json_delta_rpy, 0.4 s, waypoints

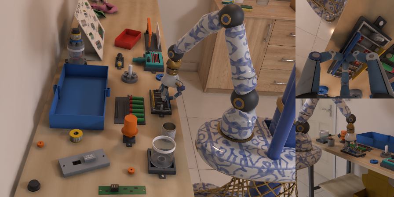R 341 -229 24, 4 2 -100, 100 1 4, 6, tips 0 -13 132, 8 6 132, -8 6 132. Base. Camera 574 1213 994, -8 -83 -56, -100 3 9

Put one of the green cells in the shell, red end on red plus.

{"arm": {"position": {"x": 9.9, "y": 10.9, "z": 25.2}, "rotation": {"roll": -0.1, "pitch": 0.3, "yaw": -6.4}, "grip": 0.22, "thumb": {"thumb_x": 0.0, "thumb_y": -10.9, "thumb_z": 0.8}, "index": {"index_x": 11.8, "index_y": 5.4, "index_z": 0.7}, "middle": {"middle_x": -11.9, "middle_y": 5.9, "middle_z": 0.7}}, "base": {"forward": 0.0, "left": 0.1, "turn_left": 0.0}}
